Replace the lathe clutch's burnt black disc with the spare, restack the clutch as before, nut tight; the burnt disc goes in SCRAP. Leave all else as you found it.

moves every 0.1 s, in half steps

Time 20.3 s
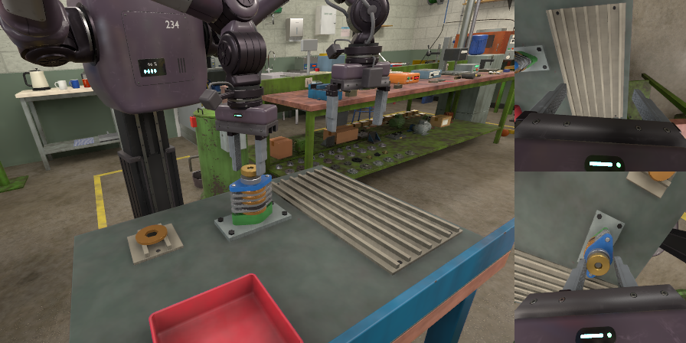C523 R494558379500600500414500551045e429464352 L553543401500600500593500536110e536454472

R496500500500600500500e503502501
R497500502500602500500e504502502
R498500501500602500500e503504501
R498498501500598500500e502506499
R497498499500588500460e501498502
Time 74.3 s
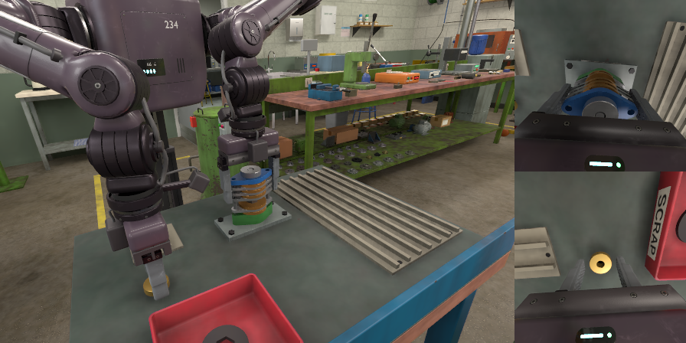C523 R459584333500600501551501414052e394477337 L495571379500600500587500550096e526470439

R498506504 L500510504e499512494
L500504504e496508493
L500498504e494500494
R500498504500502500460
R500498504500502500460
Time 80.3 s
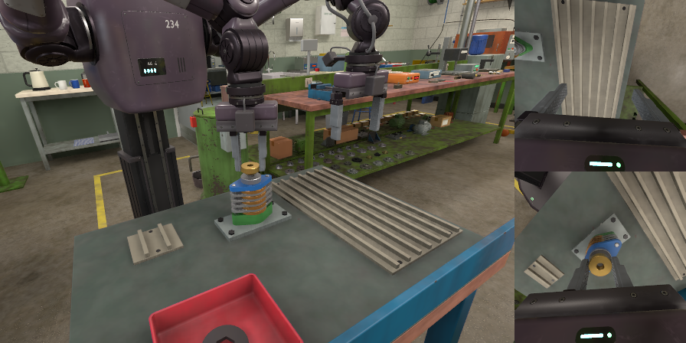C523 R495557379500600500599500485037e430461354 L553547400500600500587500550109e538458471

R498500501500602500500e503520493
R498500501500608500500e503506501
R498500501500610500500
R498500501500610500500e503502501
R498500501500608500500e503500501
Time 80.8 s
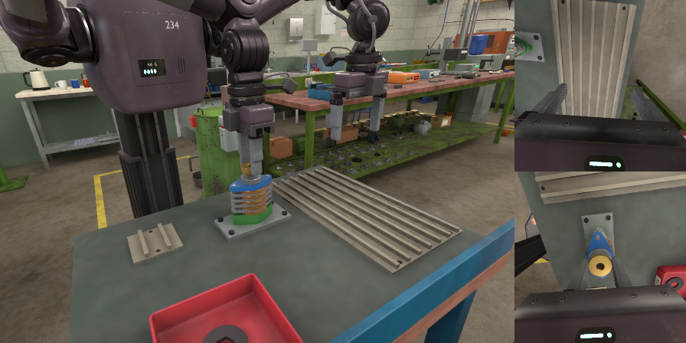C523 R495557379500600500549500413037e430463353 L553547400500600500587500550109e538458471

R497500502500610500500e504498502
R497500502499610498500e502504499
R497500502500610500500e504502502
R497500502500610500500e503504501
R497500502500608500500e501498502 L497498502
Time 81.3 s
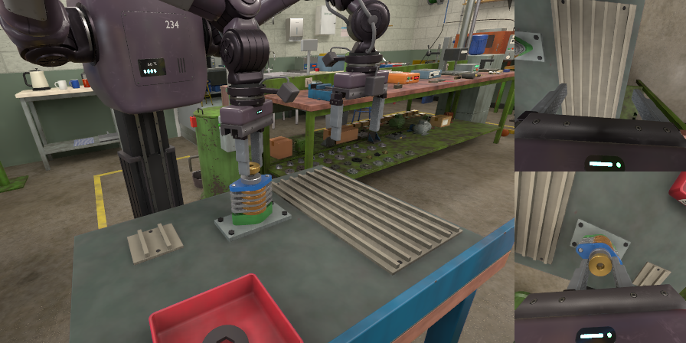C523 R495557379500600500440500420037e430463353 L553547400500600500587500550109e538458471

R498500504502608499500
R498500504499610498500e503502501
R498500504502610499500e503502501
R498500504502610499500e501498502
R498500504501610497500
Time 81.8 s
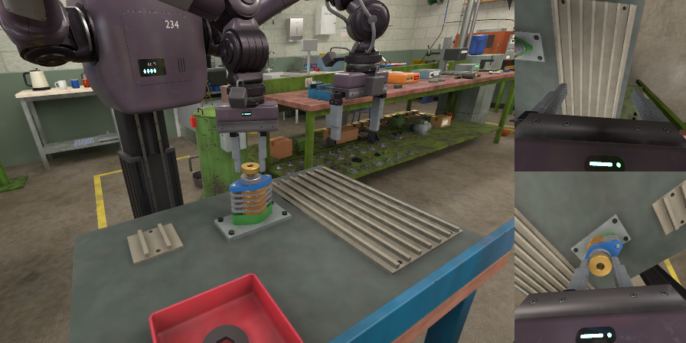C523 R495557379500600500401500512037e430463353 L553547400500600500587500550109e538458471

R499500505501608497500e503504501
R500500504502608499500e504502502
R500500504501610497500e504500502
R500500504501610497500e501506497
R500500504501608497500e503502501
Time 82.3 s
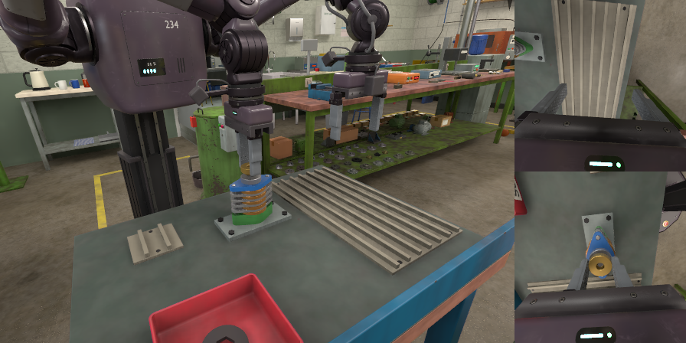C523 R495557379500600500451500587037e430463353 L553546400500600500587500550109e538458471

R499500503501608497500e505506501
R501502502499600498510
R501500502499562498508
R501500502501524497500
hold
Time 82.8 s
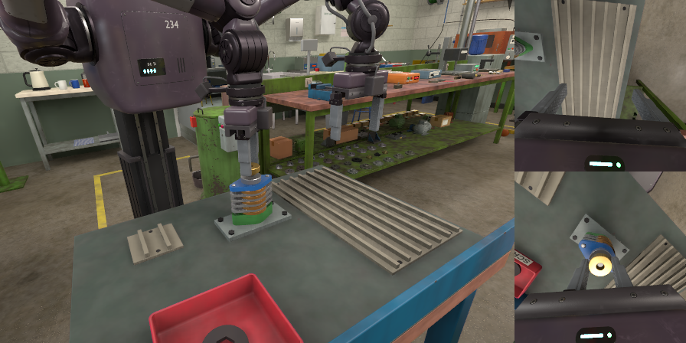C523 R495557379500600500529500596039e430465352 L553547400500600500587500550109e538458471

hold
R498500501500500500500
R496498500
hold
hold
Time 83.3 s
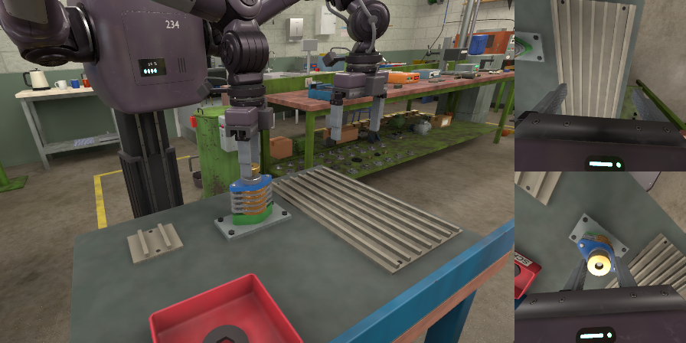C523 R495557379500600500529500596045e430465352 L553547400500600500587500550109e538458471

hold
hold
R497500499500454500500
R497500499500406500500e504476514
R497498502500392500500
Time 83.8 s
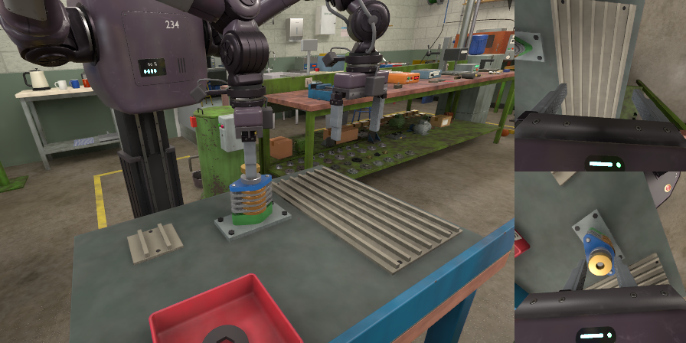C523 R495557379500600500484500599045e430463353 L553547400500600500587500550109e538458471

R497498502500390500500
R498498501500390500500e502474515
R497498499499392498500
R497498499499392498500
R496498500500390500500e506474522
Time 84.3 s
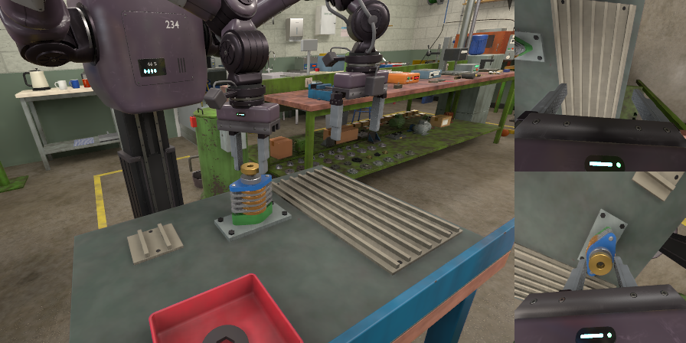C523 R495557379500600500407500536045e430456357 L553547400500600500587500550109e538458471

R496498500498390501500
R498498501500390500500
R498498501500392500500e506474526
R497498499499392498500
R496498500500390500500
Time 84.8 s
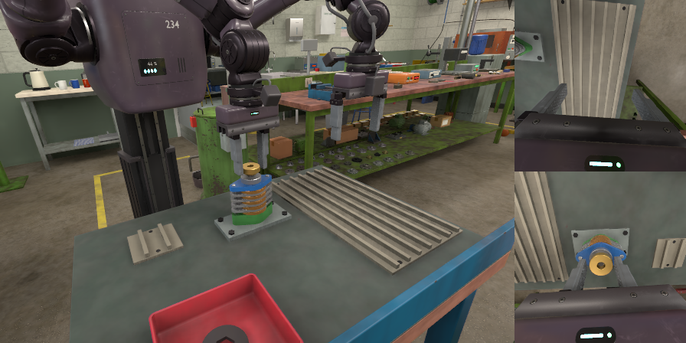C523 R495557379500600500422500437045e431447364 L553547400500600500587500550109e538458471

R496498500500390500500
R498498501500390500500e505490516
R497498499500392500500e504502502
R497500499500392500500e502506496
R497500499500392500500e503504498
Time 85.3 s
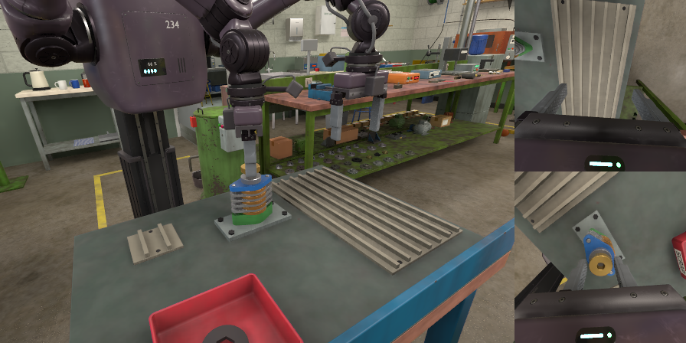C523 R495557379500600500516500401045e431445367 L553547400500600500587500550109e538458471

R496498500500390500500e504504500
R497498502500390500500e503502501
R498498501500392500500e503502501
R497498499500392500500e503502501
R497500499500390500500e502506496
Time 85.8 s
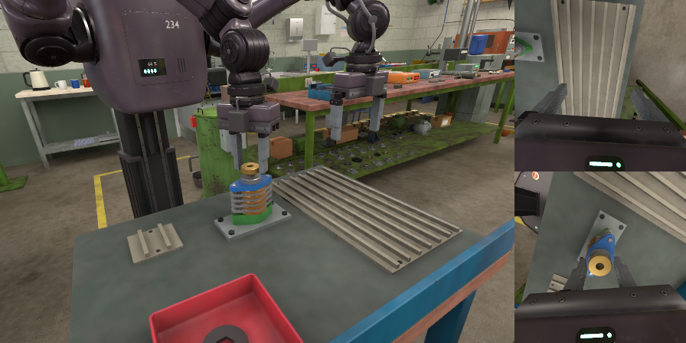C523 R495557379500600500593500464045e431444368 L553547400500600500587500550109e538458471

R496500500500390500500
R496498500500394500500
R497498502500406500460
R498498501500440500460
R497498499500476500460
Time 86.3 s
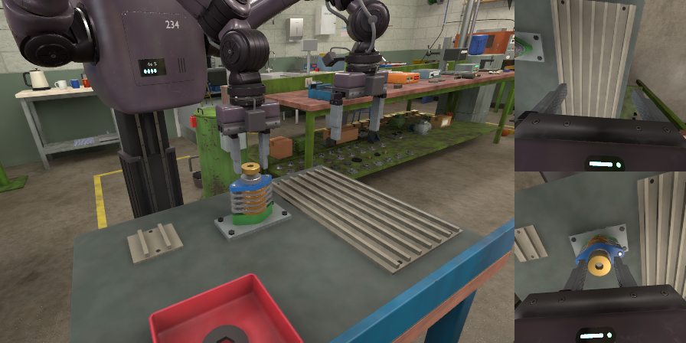C523 R495557379500600500592500539045e432441372 L553547400500600500587500550109e538458471

R497498499500494500500
R498498501499504498490
R498498501499544498490
R498500501502588499490
R498500501502608499500
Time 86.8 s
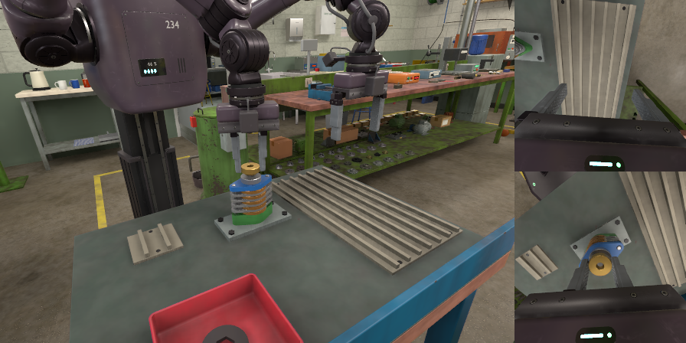C523 R495557379500600500600500499037e431443369 L553547400500600500587500550109e538458471

R498500501501610497500
R498500501501610497500
R498500501501608497500
R498500501499608498500
R498500501499610498500
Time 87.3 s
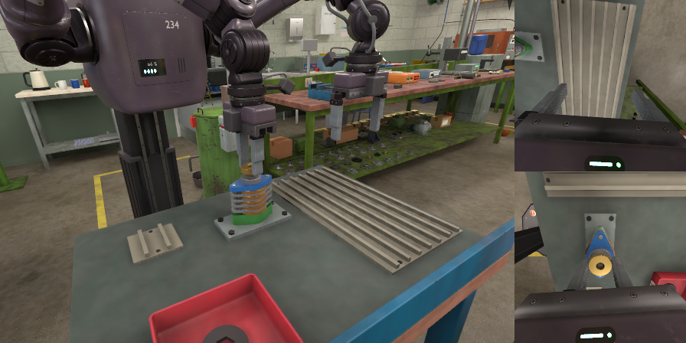C523 R495557379499600500549500413037e430451361 L553547400500600500587500550109e538458471

R497500502499610498500
R497500502499610498500e500526481
R497500502499610498500
R497500502499608498500
R497500502500608500500
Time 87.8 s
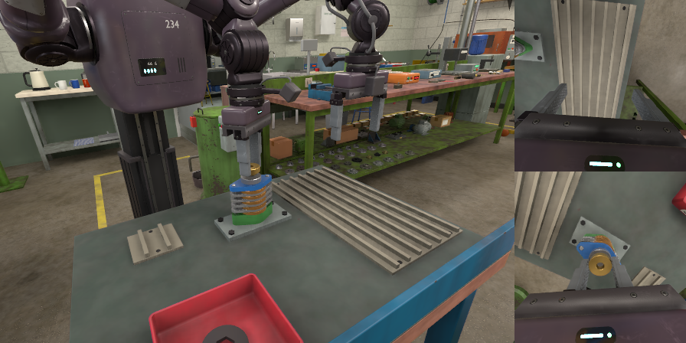C523 R495557379500600500458500409037e430459355 L553547400500600500587500550109e538458471

R497500502500610500500
R498500504500610500500e504526491
R498500504502608499500e503506501
R498500504502608499500e503502501
R498500504500610500500e504500502
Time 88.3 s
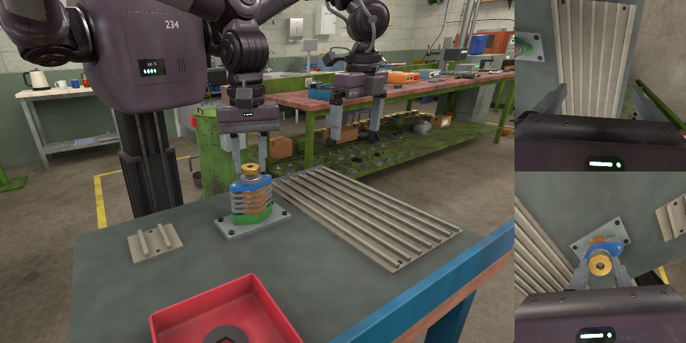C523 R495557379500600500400500501037e430463353 L553547400500600500587500550109e538458471

R498500504500610500500e502506499
R498498504501610497500e504502502
R499498503501608497500e502504499
R499498503499608498500e504500502
R499498503499610498500e503504501
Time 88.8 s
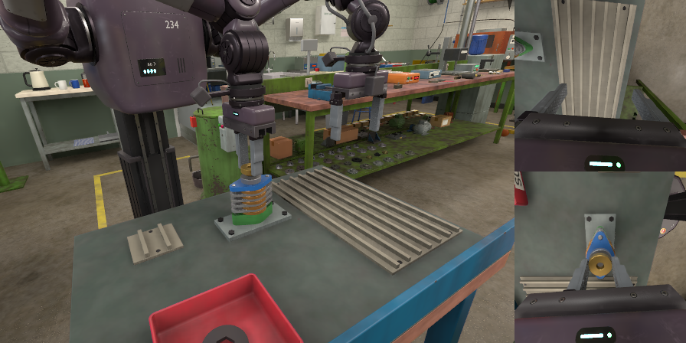C523 R495557379499600500451500587037e430463353 L553547400500600500587500550109e538458471

R499498503499610498500e501498502
R499498503499608498500e503502501
R499498503499598498510
R499498503499562498508
R499498503499524498500
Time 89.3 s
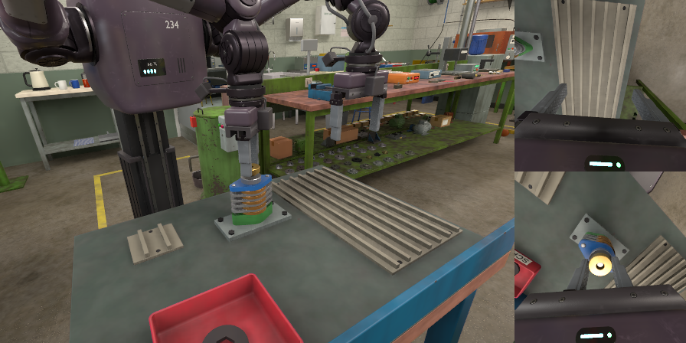C523 R495557379500600500528500596044e430465352 L553547400500600500587500550109e538458471

hold
hold
R497500499
hold
hold
hold
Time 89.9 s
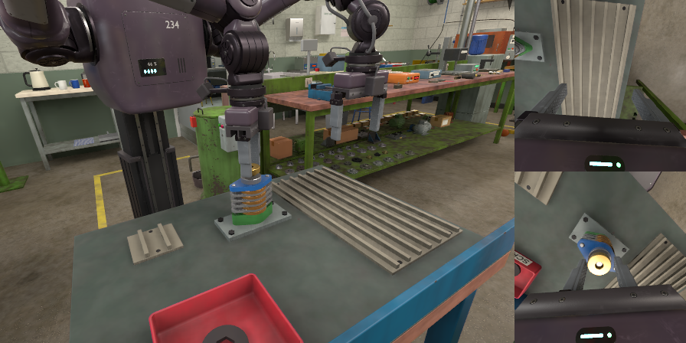C523 R495557379500600500529500596045e430466352 L553547400500600500587500550109e538458471

R496498500500454500500e501488506
R496498500500408500500
R498498501500392500500e504474514
R498498501500390500500
R497498499500390500500
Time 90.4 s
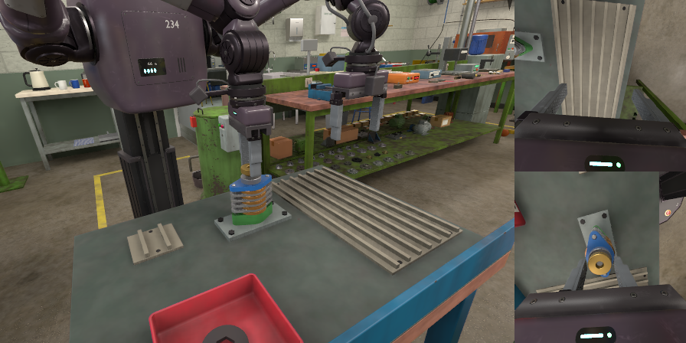C523 R495557379500600500464500593045e430460355 L553547400500600500587500550109e538458471

R496500500500392500500e504474519
R497500499500392500500
R498498501500390500500
R497498502499390498500e504472523
R496498500499390498500
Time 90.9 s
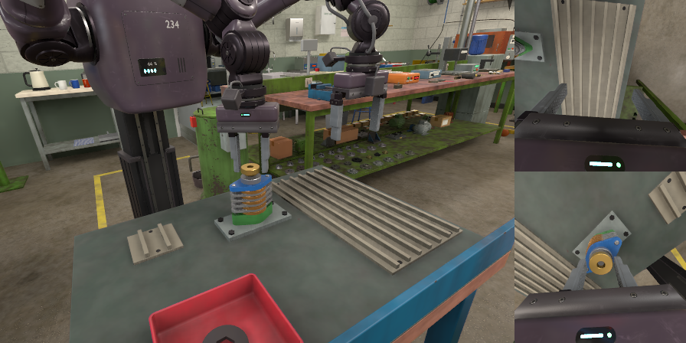C523 R496557379500600500401500515045e430452360 L553547400500600500587500550109e538458471

R496498500500392500500
R497498499500392500500e506476526
R497498499500390500500
R497498499500390500500
R497498502500392500500e505492513
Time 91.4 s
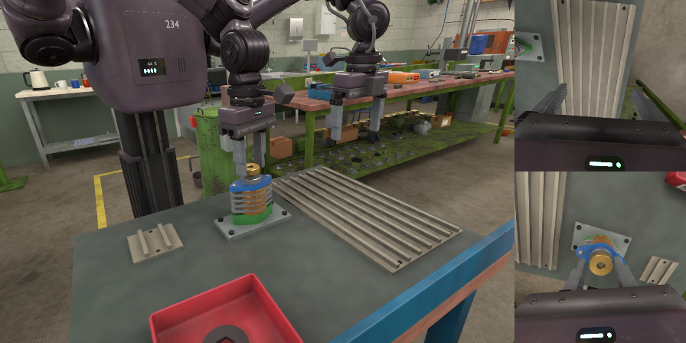C523 R495557379500600500437500422045e431445367 L553547400500600500587500550109e538458471

R498498501500392500500e503504501
R497500499500390500500e502508496
R497500499500390500500e502504499
R496498500500392500500e502502499
R496498500500392500500e503502501
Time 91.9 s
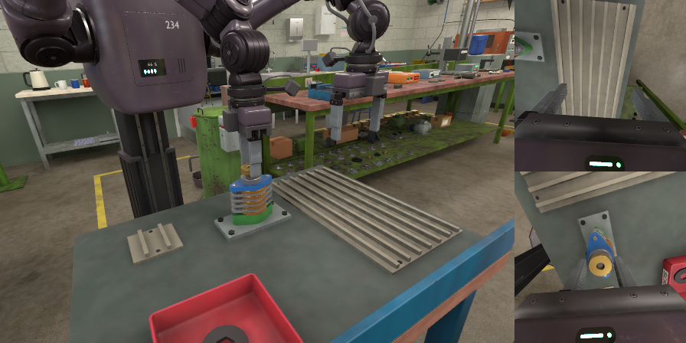C523 R495557379500600500545500411045e431445367 L553547400500600500587500550109e538458471

R498498501500390500500e503502501
R498498501500390500500e504502500
R497500499500390500500e502504496
R496500500500392500500
R496498500500394500500
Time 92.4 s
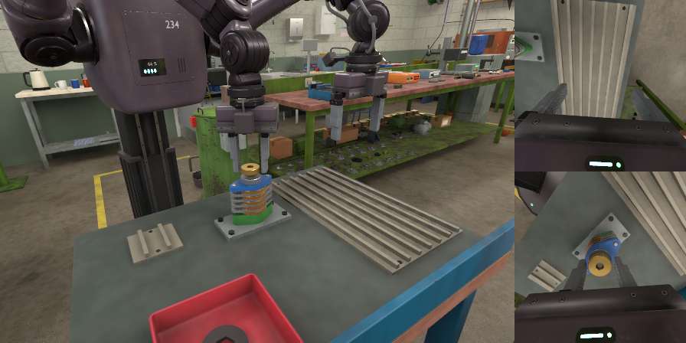C523 R495557379500600500600500494045e431444368 L553547400500600500587500550109e538458471

R498498501500404500460
R498498501500440500460
R497498499500478500460
R497500499500494500460
R500498500499504498500
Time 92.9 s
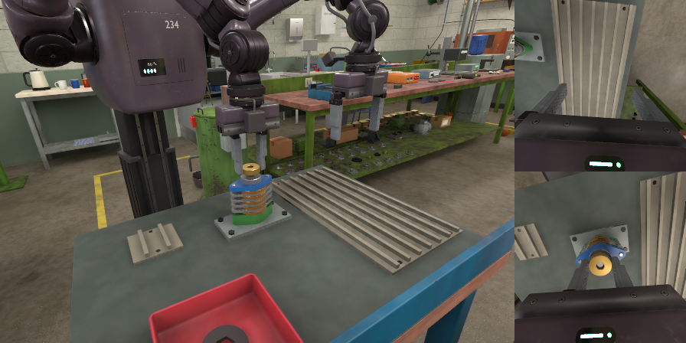C523 R495557379499600500591501542037e432441373 L553547400500600500587500550109e538458471

R500500500501544497500
R500500500502588499500
R500500500502608499500
R498500501501612497500
R498500501499612498500
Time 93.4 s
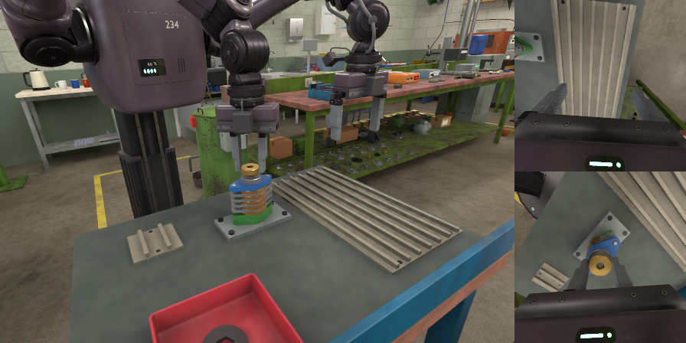C523 R495557379500600500598500479037e431446366 L553547400500600500587500550109e538458471

R498500501499610498500
R498500501501610497500
R498500501501610497500
R497500502499610498500
R497500502499610498500e501526483
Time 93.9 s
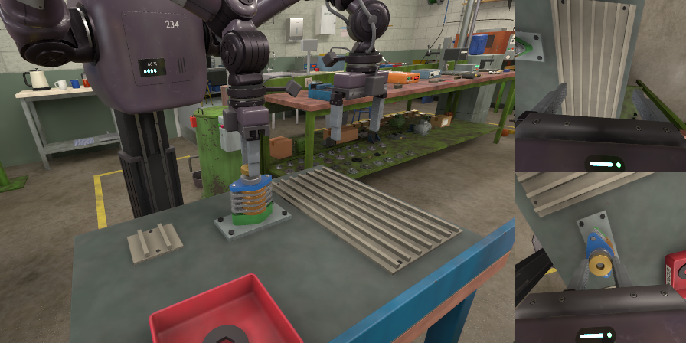C523 R495557379500600500519500402037e430455358 L553547400500600500587500550109e538458471

R497500502499608498500
R497500502500608500500
R497500502500610500500
R497500502500610500500
R498500504500608500500e504524491
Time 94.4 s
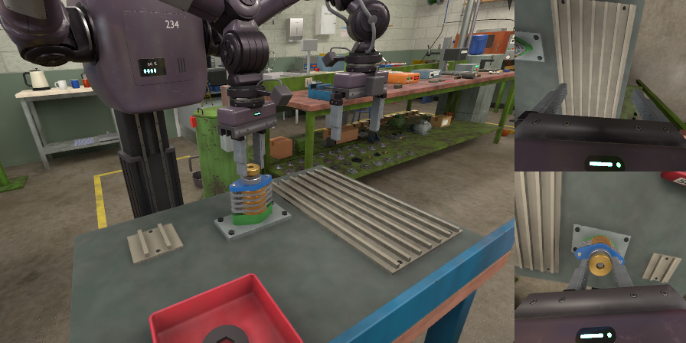C523 R495557379500600500425500434037e430463353 L553547400500600500587500550109e538458471

R498500504500610500500e504508500
R498500504500610500500e503504501
R498500504500608500500e501498502
R498500504500608500500e503504501
R498500504499610498500e504500502
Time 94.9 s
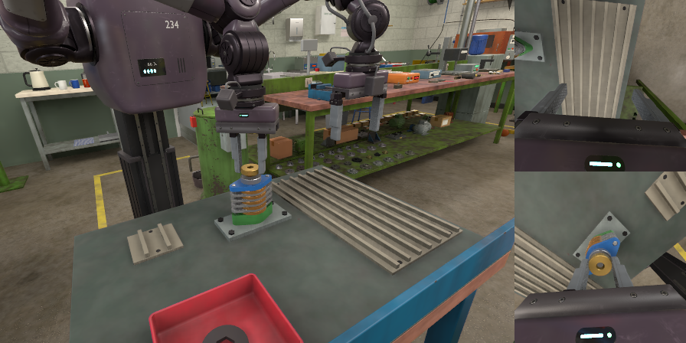C523 R495557379500600500405500532037e430464353 L553547400500600500587500550109e538458471

R499500505501610497500e503504501
R500500504501608497500e503502501
R500500504501608497500e502506499
R499500503501610497500e503502501
R499500503499608498500e502504499
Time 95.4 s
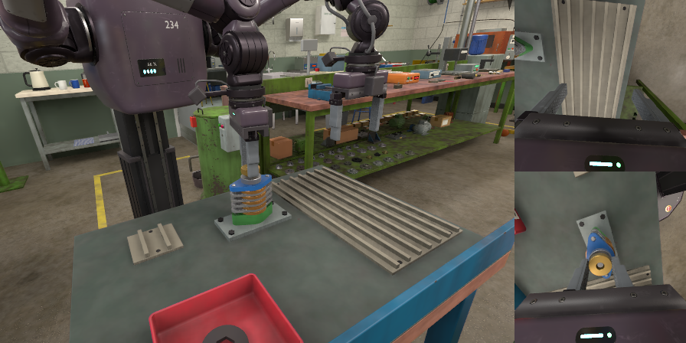C523 R495557379500600500481500598037e430464353 L553547400500600500587500550109e538458471

R499500503499598498510
R501498502499562498508
R501498502500524500500
hold
R501498502499500498500
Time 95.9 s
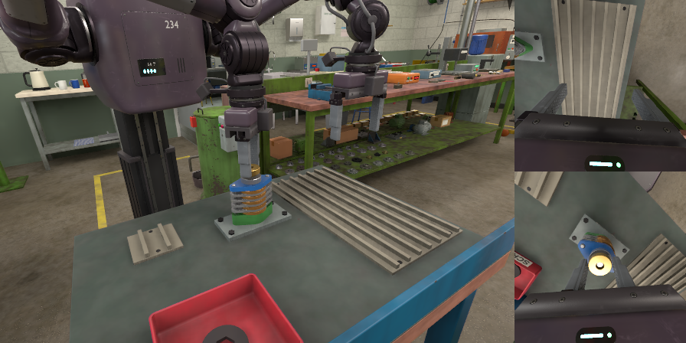C523 R495557379500600500529500596045e430466352 L553547400500600500587500550109e538458471

hold
hold
hold
hold
hold
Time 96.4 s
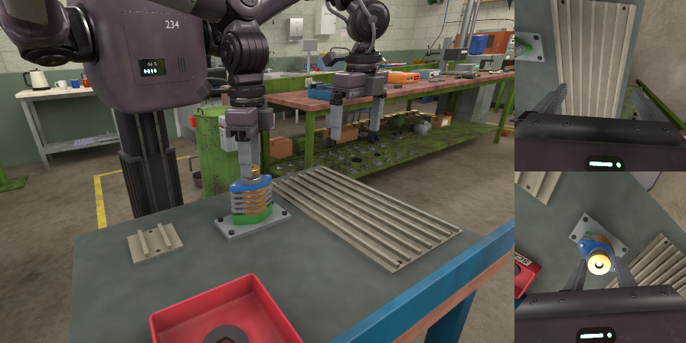C523 R495557379500600500529500596045e430466352 L553547400500600500587500550109e538458471

hold
R496500500500454500500e501488506
R496500500500408500500
R498498501500392500500
R498498501500390500500e502472515
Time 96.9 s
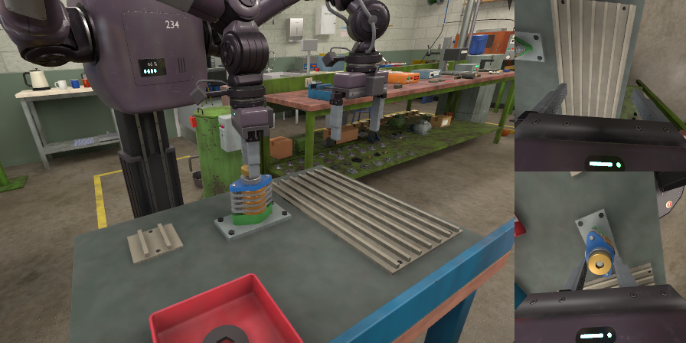C523 R495558379500600500464500593045e430462354 L553547400500600500587500550109e538458471

R496498500500390500500
R496498500500390500500
R497498499500392500500e505474520
R497500499500392500500
R498498501499390498500
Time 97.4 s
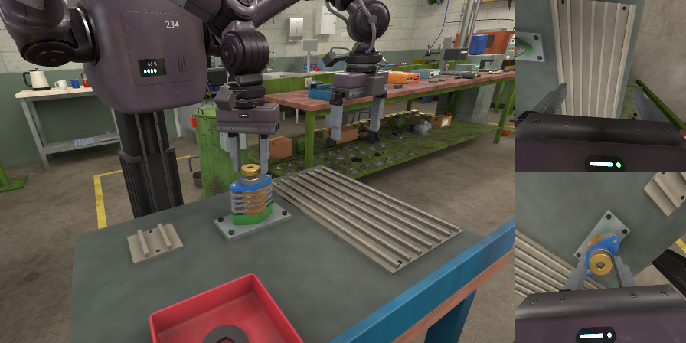C523 R495558379500600500401500516045e430454359 L553547400500600500587500550109e538458471

R497498502499390498500e505472525
R496498500500392500500
R496498500500392500500
R498500501500390500500e509476530
R497498499500390500500e507482524
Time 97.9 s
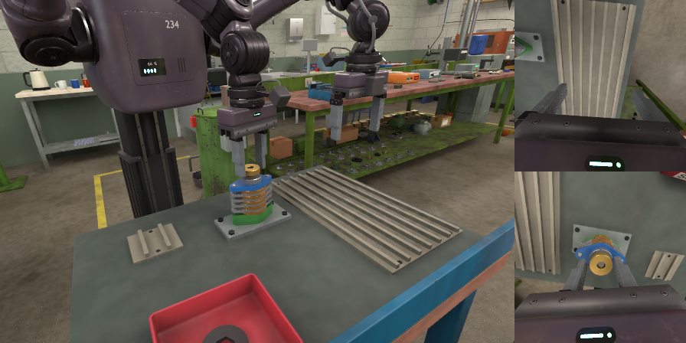C523 R495558379500600500437500422045e431446366 L553547400500600500587500550109e538458471

R497498499500392500500e503492512
R497498499499392498500e502500503
R497498499499390498500e503504498
R496498500500390500500e503506498
R497500502500392500500e504506500
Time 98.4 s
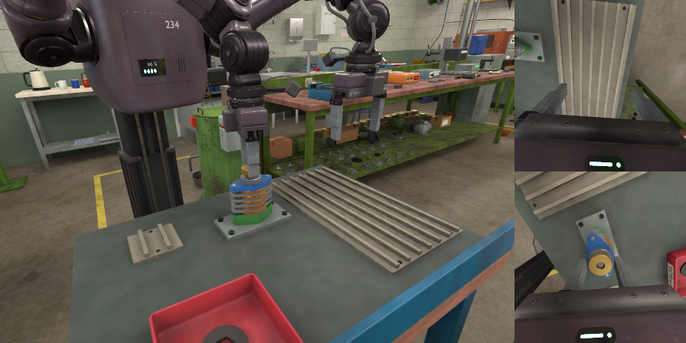C523 R495558379500600500536500407045e431445367 L553547400500600500587500550109e538458471

R498500501500392500500e505504501
R498498501500390500500e505502501
R497498499500390500500e504502500
R496498500500390500500e503506498
R496500500500392500500
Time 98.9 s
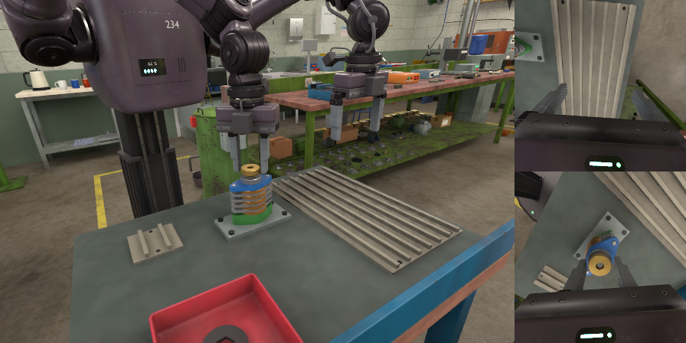C523 R495558379500600500599500484045e431445367 L553547400500600500587500550109e538458471

R497500499500396500500
R497498499500404500460
R497498502500440500460
R497498502499478498460
R497498499500494500500
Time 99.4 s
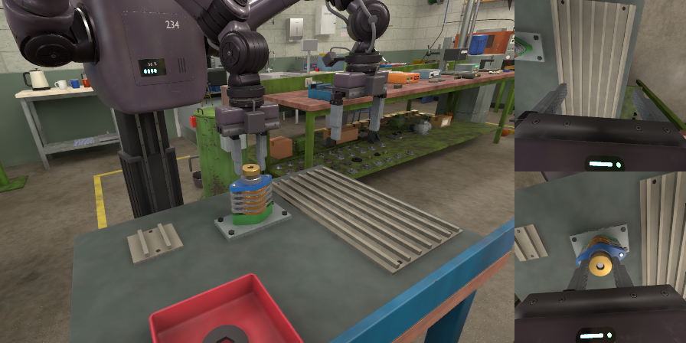C523 R495558379500600500592500540038e432441372 L553547400500600500587500550109e538458471

R500498500502502499463
R500498500499544498500
R500498500499588498500
R500498500502608499500
R499498498502610499500
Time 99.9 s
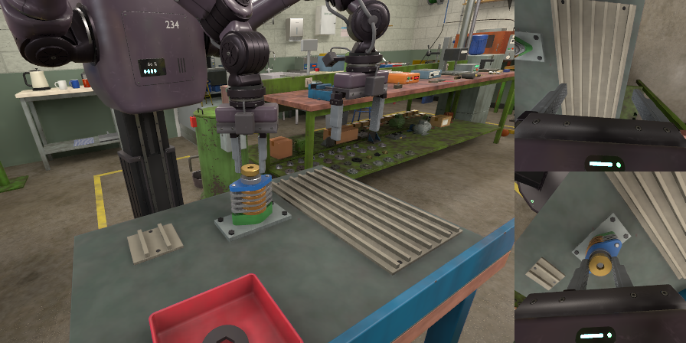C523 R495558379500600500599500489037e431445367 L553547400500600500587500550109e538458471

R497498499499610498500
R497498499499612498500
R497498499500612500500
R496498500502610499500
R496498500501608497500
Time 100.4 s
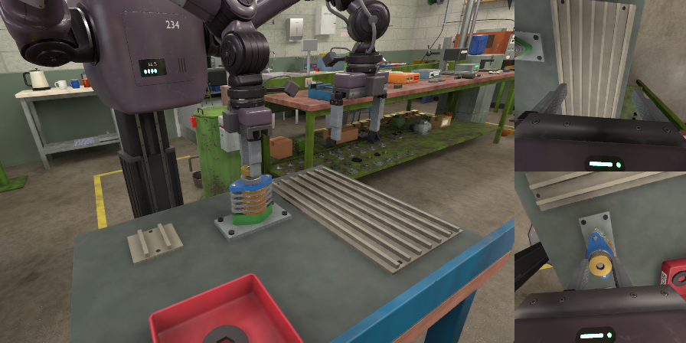C523 R495558379500600500529500404037e430453359 L553547400500600500587500550109e538458471

R497498502500608500500e505528485
R497498502500610500500
R497498502500610500500
R497498502502610499500
R495498503502608499500e502526487
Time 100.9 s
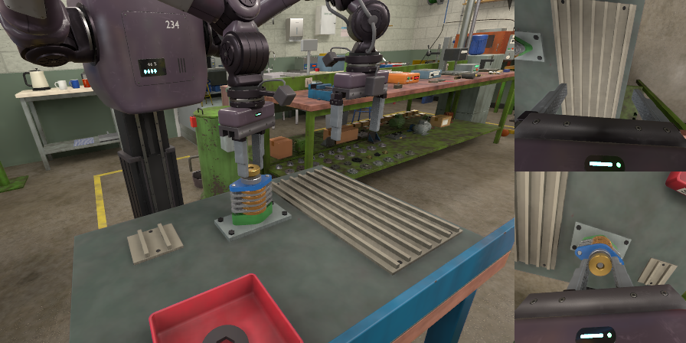C523 R495558379500600500432500427037e430461354 L553547400500600500587500550109e538458471

R496498505502608499500
R498498504502610499500e503510498
R498498504502608499500e503506501
R498498504502608499500e504502502
R498498504502610499500e502504499
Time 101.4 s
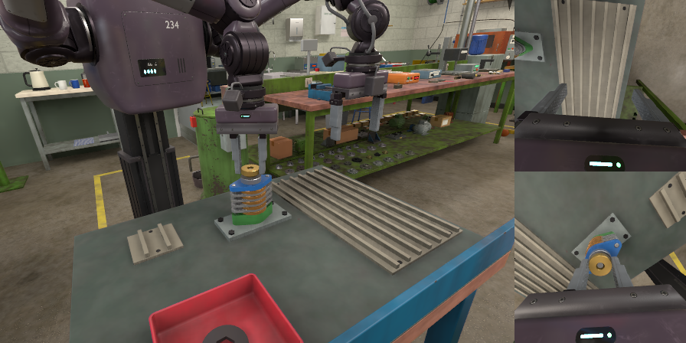C523 R495558379500600500402500522037e430464353 L553547400500600500587500550109e538458471

R499498505501610497500e503500501
R499498505501608497500e503504501
R500498504501608497500e504502502
R500498504501610497500e503504501
R500498504501610497500e504500502
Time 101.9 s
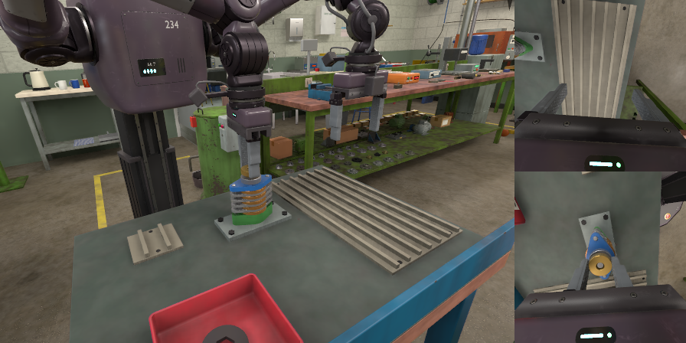C523 R495558379500600500471500596037e430464353 L553547400500600500587500550109e538458471

R499498503499608498500e503504501
R501498502499598498510
R501498502499562498508
R501498502499524498500
hold
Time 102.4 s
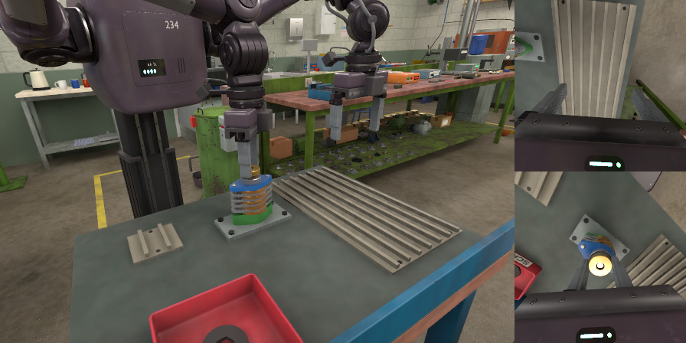C523 R495558379500600500529500596037e430466352 L553547400500600500587500550109e538458471

hold
hold
R496500500500500500500
hold
hold
hold
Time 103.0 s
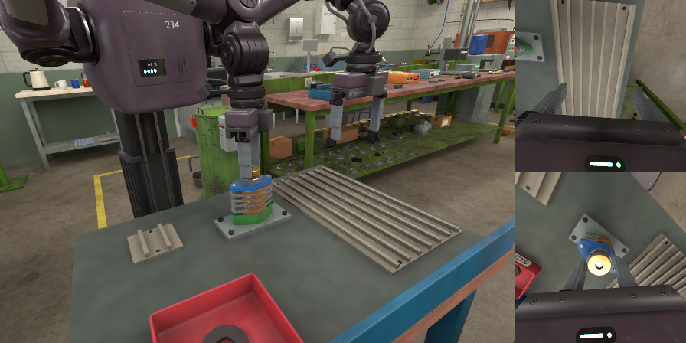C523 R495558379500600500529500596045e430466352 L553547400500600500587500550109e538458471

hold
R497498499500456500500e501488506
R497498499500412500500
R498498501500398500500
R497498502500398500500e504474514
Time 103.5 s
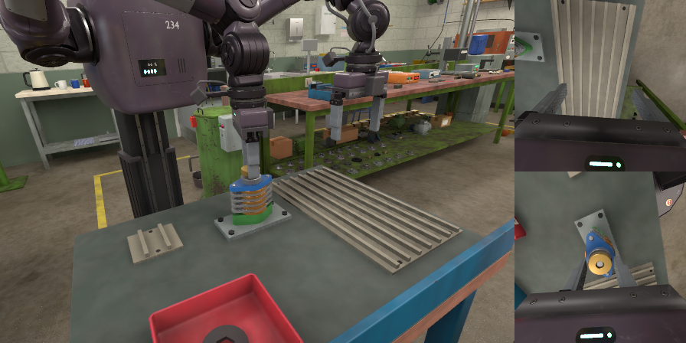C523 R495558379500600500477500597045e430463354 L553547400500600500587500550109e538458471

R496498500500398500500
R496498500500398500500
R497500499500398500500e504476519
R498498501499398498500
R497498502500398500500
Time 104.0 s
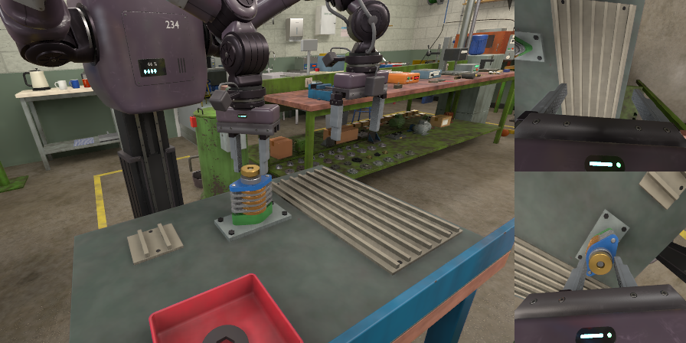C523 R495558379500600500404500526045e430455358 L553547400500600500587500550109e538458471

R496498500500398500500e506476522
R497498499500396500500
R497498499500398500500
R497500499500398500500e505476525
R498500501500398500500
